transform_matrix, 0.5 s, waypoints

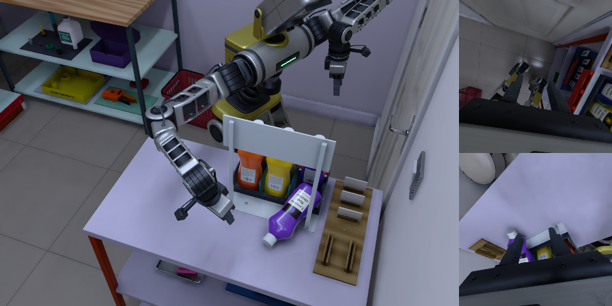R 363 -534 128, 1 34 -94, -100 -6 -3, 53. L 261 102 173, 12 7 -99, 49 -87 0, 50. Base. Camera 904 -1009 1103, -51 48 -72, 68 73 0
right matrix: 0.069 -0.998 0.006 0.363 -0.939 -0.063 0.339 -0.534 -0.338 -0.029 -0.941 0.128; gripper: 0.053
left matrix: 0.861 0.494 0.119 0.261 0.489 -0.870 0.067 0.102 0.136 0.001 -0.991 0.173; gripper: 0.050
base: 0.000 0.000 0.000

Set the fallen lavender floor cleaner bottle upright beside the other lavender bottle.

right matrix: 0.085 -0.996 -0.003 0.453 -0.937 -0.081 0.339 -0.464 -0.338 -0.026 -0.941 0.097
left matrix: 0.861 0.494 0.119 0.261 0.490 -0.869 0.067 0.102 0.136 0.001 -0.991 0.173
